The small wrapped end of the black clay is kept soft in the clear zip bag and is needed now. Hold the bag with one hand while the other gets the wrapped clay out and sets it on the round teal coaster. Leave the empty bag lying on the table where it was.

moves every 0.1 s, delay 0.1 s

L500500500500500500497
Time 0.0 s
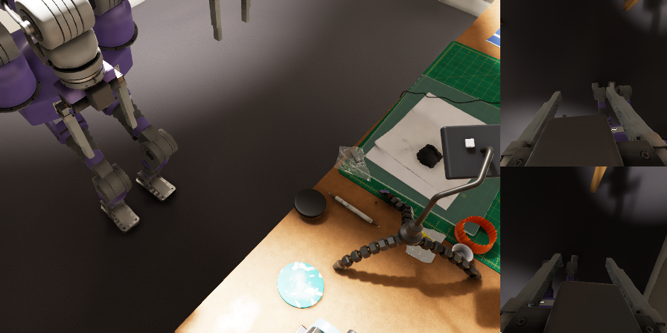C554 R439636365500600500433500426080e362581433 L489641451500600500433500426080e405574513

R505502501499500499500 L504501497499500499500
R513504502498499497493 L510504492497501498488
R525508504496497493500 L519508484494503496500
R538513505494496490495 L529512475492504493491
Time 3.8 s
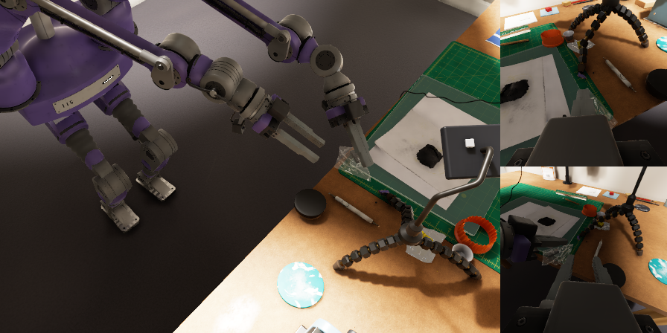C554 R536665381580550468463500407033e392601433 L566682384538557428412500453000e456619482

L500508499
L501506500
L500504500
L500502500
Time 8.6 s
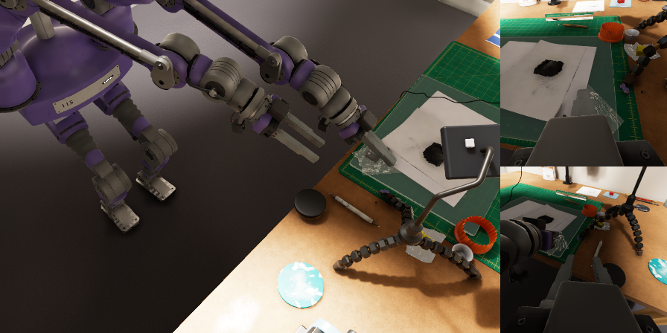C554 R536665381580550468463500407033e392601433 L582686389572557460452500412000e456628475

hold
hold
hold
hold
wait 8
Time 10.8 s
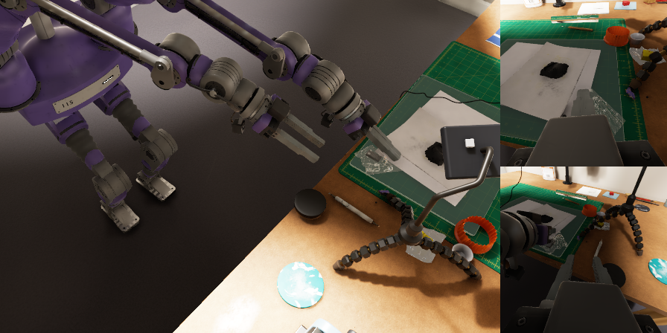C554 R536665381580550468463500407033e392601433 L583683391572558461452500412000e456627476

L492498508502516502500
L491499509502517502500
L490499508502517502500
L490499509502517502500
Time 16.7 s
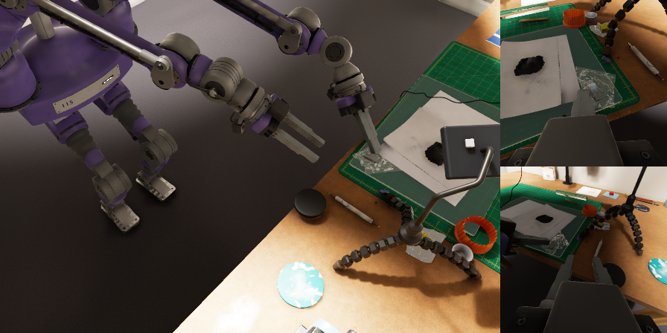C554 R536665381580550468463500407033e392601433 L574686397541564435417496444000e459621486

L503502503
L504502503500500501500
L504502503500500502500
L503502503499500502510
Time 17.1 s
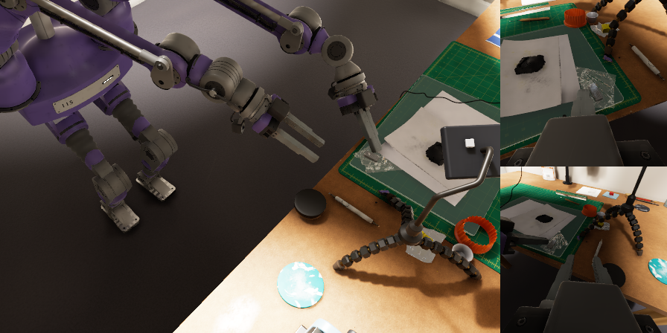C554 R536665381580550468463500407033e392601433 L574686398540564434417495444000e460622486

L501502502499500502507
L500502500499500502509
L499502499
L498502499500500501506
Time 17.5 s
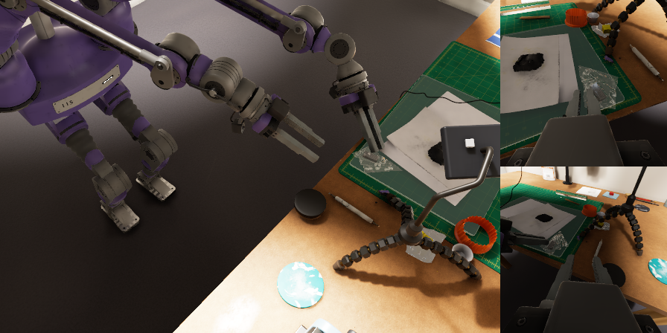C554 R536665381580550468463500407033e392601433 L575686398539564433417492444009e460623486

L498502498501500500500
L498502498501500499505
L497502498
L498502498501500500500
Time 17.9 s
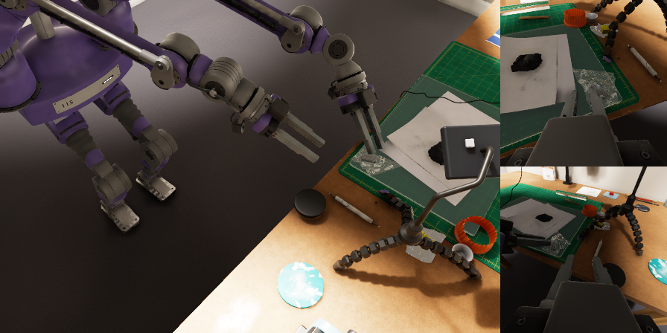C554 R536665381580550468463500407033e392601433 L574686398539564433417492444020e460621486

hold
L499502499
hold
hold
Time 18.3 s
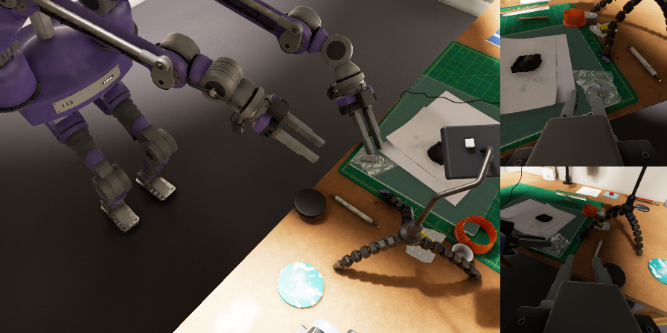C554 R536665381580550468463500407033e392601433 L573686397540564434417493444020e459621486

hold
R498501498 L499500499
R496502495500499499500 L499496499
R494503492 L500492500500499500500
R492504491499498499500 L500489500501497500496
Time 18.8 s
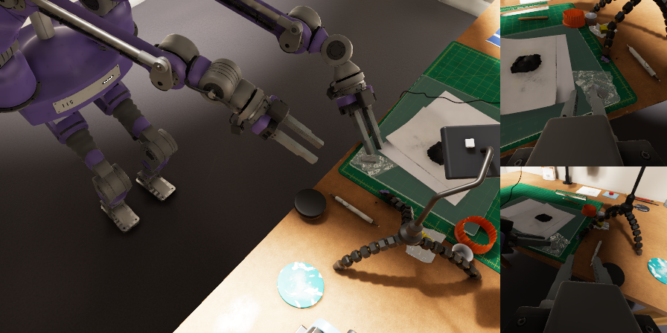C554 R535666380581550468463500407033e392601432 L573685397539564434417493444020e459620486

R491504490499498498500 L499492500501492501500
R491504489 L498496499501487501492
R493504492500499499500 L498498499502483500500
R496503495 L498499499503482500497
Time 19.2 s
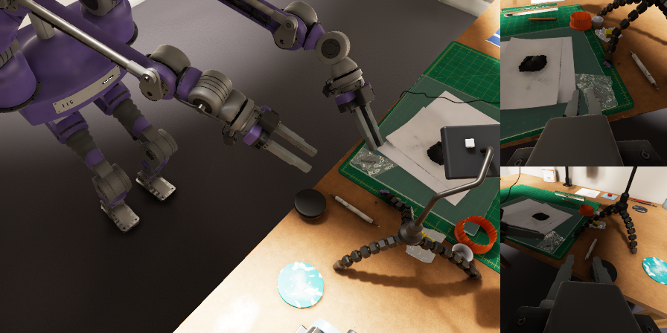C554 R531667376582548469465500406033e390600430 L573682397546565440424493435012e456616485

R498501497 L497500499502482501500
L497500500502481501500
L497500500502481501500
L496500499502481501491
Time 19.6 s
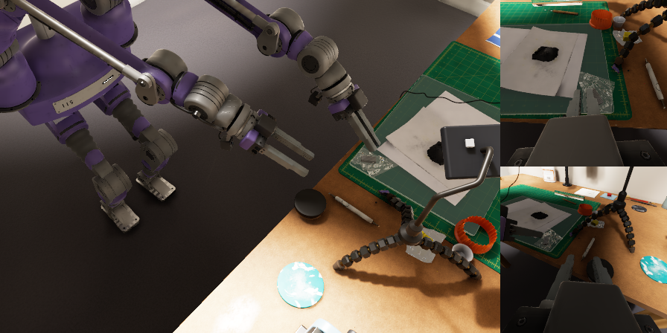C554 R530668374583547470466500406033e390600430 L572682397560567456445495417009e452613482

L497500500502482501500
L498500501502484500500
L499501501501489500500
L499502501501495500500
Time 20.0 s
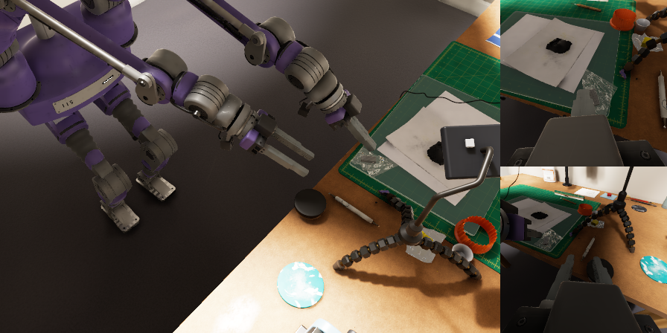C554 R530668374583547470466500406033e390600430 L570682397567569473465497406000e449615477

L499504500500498500500
L500505500500499500500
L500506500
L500507500
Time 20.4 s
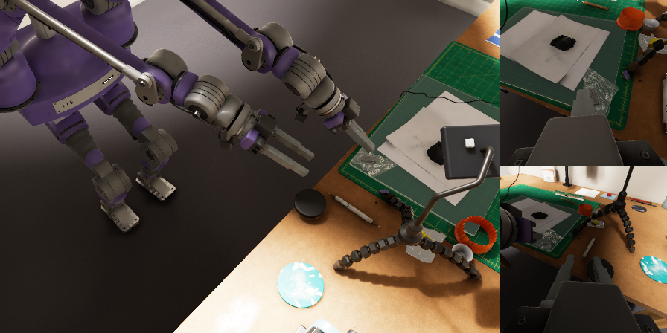C554 R530668374583547470466500406033e390600430 L570683397569569478473497404000e449616476

L500507500
L500506500
L500505500
L500504500
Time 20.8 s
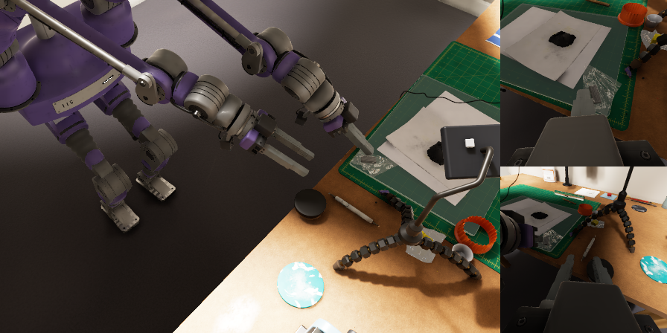C554 R530668374583547470466500406033e390600430 L570686397569569479473497404000e450617475

hold
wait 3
R501501499
hold
hold
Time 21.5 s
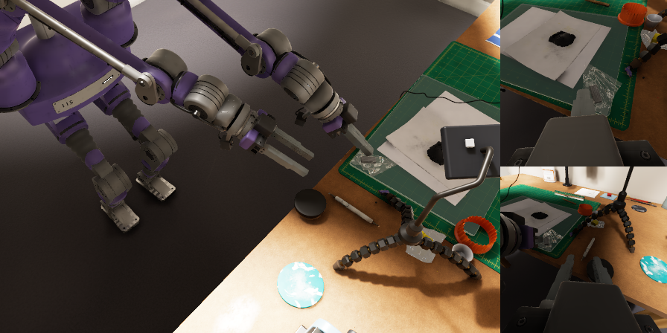C554 R530668374583547470466500406033e390600430 L570686397569569478473497404000e450617475

R500501500
hold
L501503500500500501500
L501503500497500502500
L501503500495500502510
L500503499496500502507
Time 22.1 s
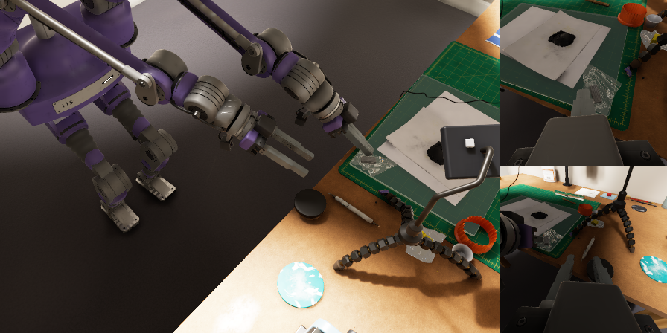C554 R530668374583547470466500406033e390600430 L570686397569569477473495404000e450617476

L500503498498500501510
L500503497
L499503496500500501509
hold
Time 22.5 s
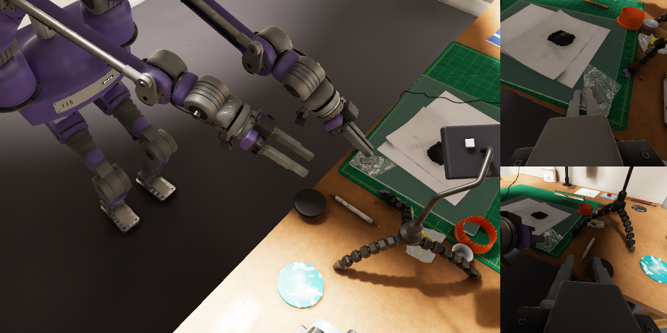C554 R530668374583547470466500406033e390600430 L570686396568568475473491404009e450616476

L500503497500500501505
L500503497
L500503497
L500503498501500500500
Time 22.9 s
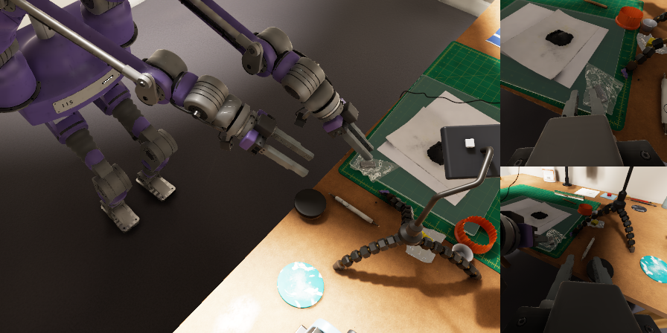C554 R530668374583547470466500406033e390600430 L569686395568569475473491404018e450617476

hold
hold
hold
L500500500
L500497499500500501496
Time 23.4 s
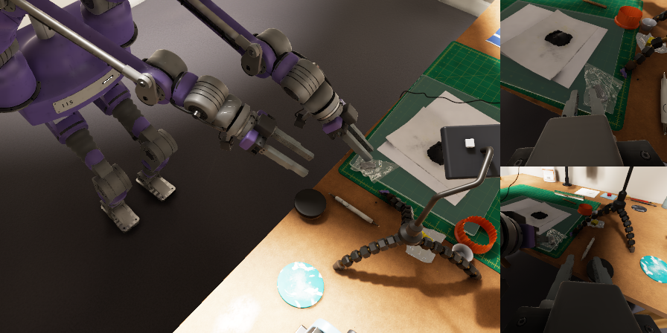C554 R530668374583547470466500406033e390600430 L569686395568569475473492404018e450617476

L500493498
L500492498502500500489
L499494497504500499500
L499498496505500498495
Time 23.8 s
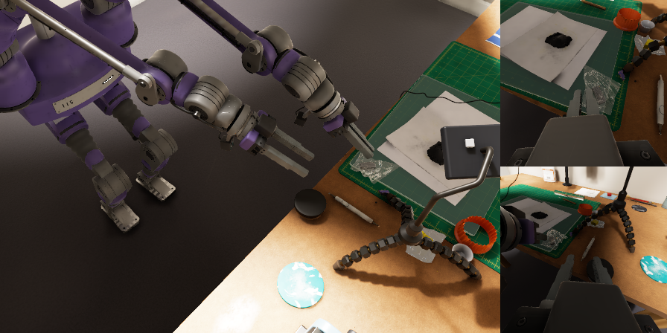C554 R530668374583547470466500406033e390600430 L569684394568569476473493404004e450617475

L499500497504500498500
L499502498503500499500
L499504499
L500505499
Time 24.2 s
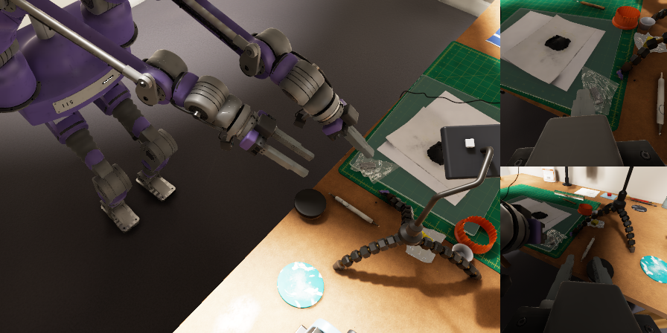C554 R530668374583547470466500406033e390600430 L569683393569569480473500404000e449619474

L500506500
L500507500
L500505501500501500500
L501503501500502500500
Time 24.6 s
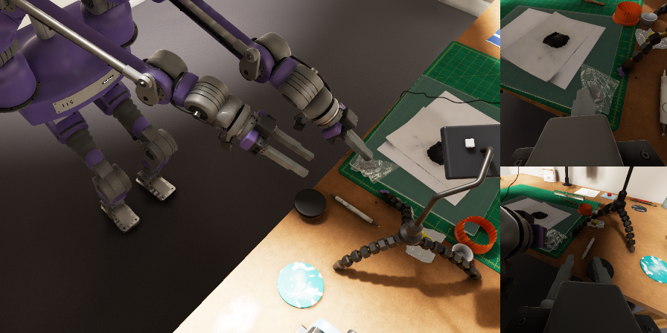C554 R530668374583547470466500406033e390600430 L569686393569569480473500404000e450620473

L503503503500504500500
L504503506500508501500
L505503508500510501500
L506503510500511500500
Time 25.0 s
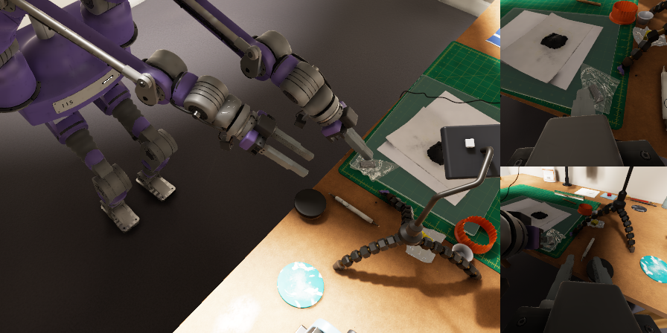C554 R530668374583547470466500406033e390600430 L569686394568569475466500406000e450618475

L506503509500512500500
L506503509501512501500
L506503509501511501500
L506503509500511500500
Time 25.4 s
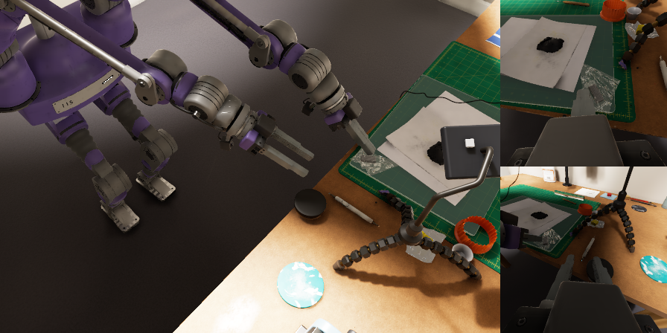C554 R530668374583547470466500406033e390600430 L571686398563569464451500413000e451615479

L505503507500510500500
L504503506500507501500
hold
hold
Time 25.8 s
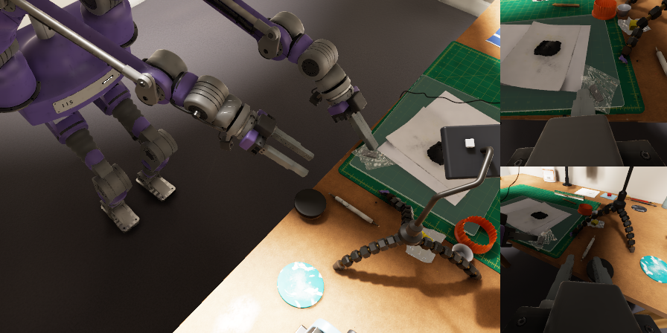C554 R530668374583547470466500406033e390600430 L573686400558569456439500420000e453614483

hold
L501497501
L500491500501499501500
L500491500501494500500
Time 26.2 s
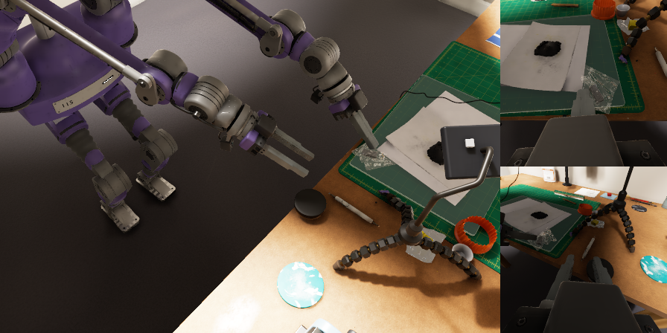C554 R530668374583547470466500406033e390600430 L573685401557569456439499421000e453614483

L499494499501487500500
L499497498500484500500
L499500498500485500500
L500504499500491500500
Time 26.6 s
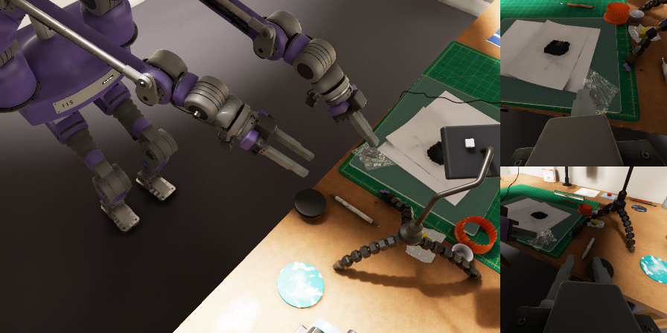C554 R530668374583547470466500406033e390600430 L573683400564570467454500411000e451614481

L500508499500496500500
L500509501
L500508500
L500505500
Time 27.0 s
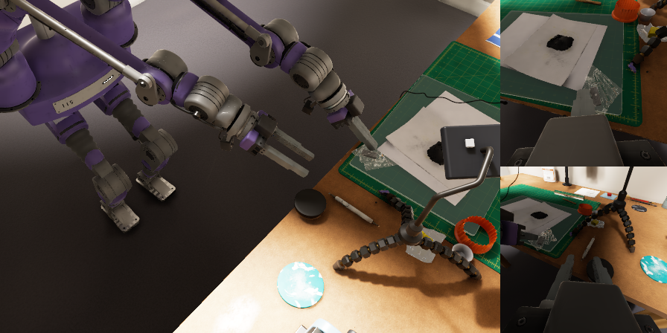C554 R530668374583547470466500406033e390600430 L572685400566570471460500408000e451615479

L500502500
L500496500
L500490500
L499490498
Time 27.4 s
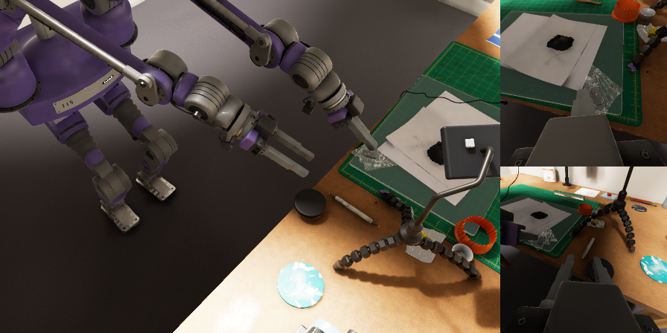C554 R530668374583547470466500406033e390600430 L572685400566570471460500408000e451615479

L499496498
L499503498
L500508499
L500509500
